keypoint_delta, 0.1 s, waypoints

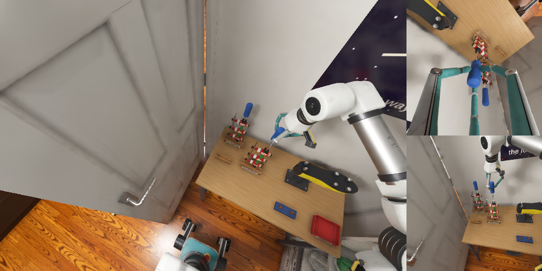R 312 585 348, 4 96 26, -96 -4 29, 24, tips 0 -15 198, 15 10 199, -18 12 199. Base. Camera 985, 0 86 51, 100 1 0

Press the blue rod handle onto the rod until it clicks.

R500501500509500498493500503t500530487i462478479m540474479 B500500500
